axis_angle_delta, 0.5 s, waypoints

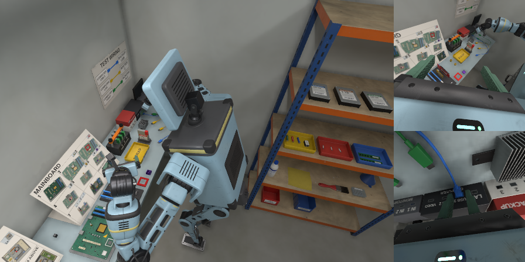R 646 -370 50, 49 6 -87, -13 99 -1, 29. L 310 291 406, 56 -66 -50, -76 -65 2, 110. Base. Camera -142 709 1174, 21 -67 -72, -94 -35 5

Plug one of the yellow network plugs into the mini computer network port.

right position: -6.3 1.3 1.5; rotation: 0.05 -0.06 1.00 26.4; gripper: 3.4
left position: -0.1 0.0 0.0
base: 0.0 0.0 0.0
